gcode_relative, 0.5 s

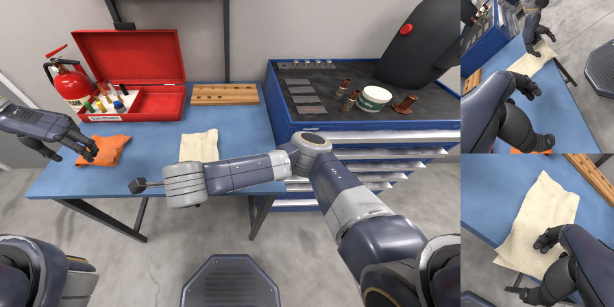R 333 97 869, -10 -1 -100, 99 6 -10, 65, tips 15 7 124, 23 87 125, 6 87 125, -9 41 66, -21 39 59. L 363 392 1000, 0 0 -100, -8 100 0, 65, tips 15 -7 124, 24 -86 125, 7 -87 125, -10 -41 66, -21 -39 59. Base. Head 0 52. Camera 108 2 1340, 61 0 -79, 0 -100 0

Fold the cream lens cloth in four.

T1 G91 G1 X-13.4 Y-1.5 Z0.1 A0.0 B0.0 C0.0 S65.1
T2 G91 G1 X0.0 Y0.0 Z0.0 A0.0 B0.0 C0.0 S64.5
